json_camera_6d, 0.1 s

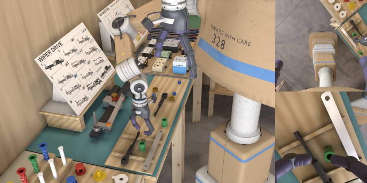R 19 167 1308, 6 84 54, 66 37 -65, 28, tips 0 -23 130, 0 22 130. L 96 -77 828, 7 84 54, -54 -42 73, 126, tips 0 75 146, 0 -74 147. Base. Camera 915, -7 -84 -54
{"right": {"position": [0.019, 0.167, 1.308], "rotation": [0.747, -0.400, 0.532, 0.662, 0.369, -0.653], "gripper": 0.028, "thumb": [0.000, -0.023, 0.130], "index": [0.000, 0.022, 0.130]}, "left": {"position": [0.096, -0.077, 0.828], "rotation": [-0.842, 0.341, -0.419, -0.535, -0.423, 0.731], "gripper": 0.126, "thumb": [0.000, 0.075, 0.146], "index": [0.000, -0.074, 0.147]}, "base": [0.000, 0.000, 0.000]}

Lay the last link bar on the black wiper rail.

{"right": {"position": [0.050, 0.180, 1.304], "rotation": [0.513, -0.491, 0.704, 0.856, 0.230, -0.464], "gripper": 0.028, "thumb": [0.000, -0.023, 0.129], "index": [0.000, 0.022, 0.130]}, "left": {"position": [0.096, -0.076, 0.828], "rotation": [-0.842, 0.340, -0.419, -0.535, -0.424, 0.731], "gripper": 0.126, "thumb": [0.000, 0.075, 0.146], "index": [0.000, -0.074, 0.147]}, "base": [0.000, 0.000, 0.000]}
